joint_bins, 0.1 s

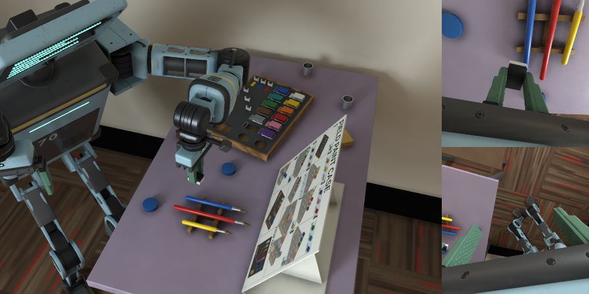R joints 155 44 -84 107 -56 109 -78, 404 -201 325, 0 0 -100, -52 -85 0, 110. L joints 114 48 -75 117 -89 101 -92, 457 211 101, 0 0 -100, 34 -94 0, 25. Torso joints 357. Base. Camera 1124 -297 1060, -52 47 -71, 68 74 -1

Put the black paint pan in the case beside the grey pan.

128 128 128 128 128 128 128 255 127 143 129 133 130 126 117 1 129 128 128 128
